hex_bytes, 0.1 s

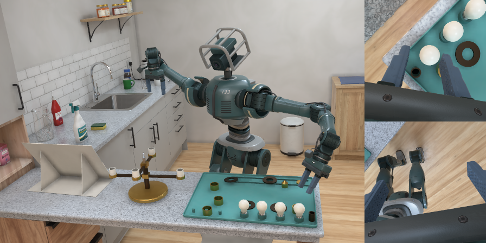R -185 482 2008, 0 100 0, -70 0 72, 110. L 424 758 1321, -49 86 -15, -31 -1 95, 43. Base. Camera 920, -3 32 95, 100 9 0

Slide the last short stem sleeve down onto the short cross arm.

8008008008008008000007227F98A180F8097E19CC800800800
